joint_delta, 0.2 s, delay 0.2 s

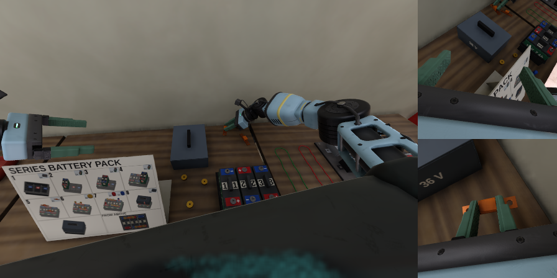R joints 93 33 -115 50 -22 43 -87, 642 -234 82, 29 65 -70, 92 -39 1, 27. L joints 48 68 -19 118 -74 64 -30, 447 259 334, 36 -74 -57, -90 -43 0, 110. Torso joints 493. Base. Camera 123 -17 614, 64 -14 -75, -22 -98 0

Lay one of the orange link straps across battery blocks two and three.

R551564502605454607435473 B500500500
